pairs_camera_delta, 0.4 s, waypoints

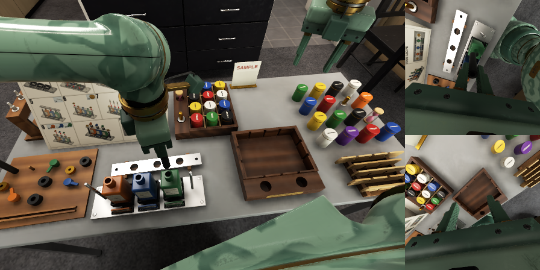R 264 -174 455, -1 56 83, 92 33 -21, 59. L -88 25 395, -2 58 82, 29 78 -55, 17. Base. Head -22 55. Camera 586, 0 -57 -82

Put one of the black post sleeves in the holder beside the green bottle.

R: position x=+0 y=+0 z=+0 rotation rx=+0.0 ry=+0.0 rz=+0.0 | L: position x=+58 y=+14 z=+8 rotation rx=-0.2 ry=+6.1 rz=+7.8 grip=-9 | base forward=+0 left=+0 turn_left=+0.0
